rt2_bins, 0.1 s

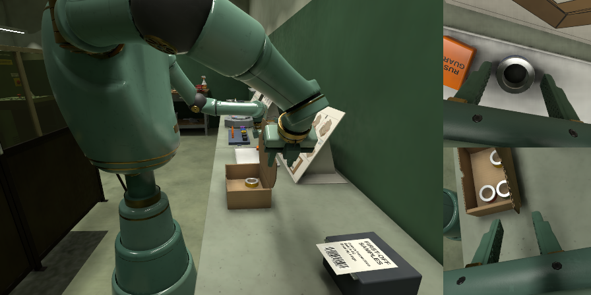R 448 -179 184, -5 59 -81, 100 3 -4, 40. L 498 366 28, 20 1 -98, 3 -100 0, 67. Base. Camera 314 -765 419, -3 95 -31, 100 2 -3

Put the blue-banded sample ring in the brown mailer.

0 128 128 128 128 128 128 162 128 128 127 128 128 128 100 128 128 128
